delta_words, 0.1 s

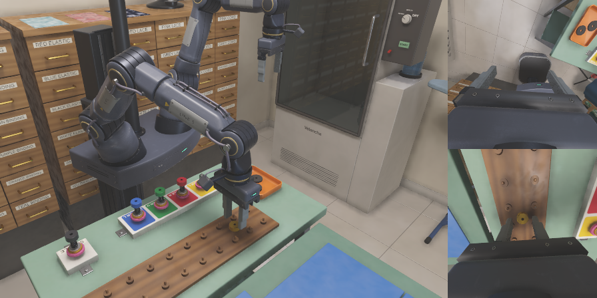R 35 576 647, 0 100 0, -67 0 75, 42. L 161 364 1141, 0 100 0, -54 0 -84, 110. Base. Camera 624, 1 50 86, 100 -1 0

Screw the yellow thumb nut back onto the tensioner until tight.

R left 1 down 21 close 40 L tipaway 0 B500500500
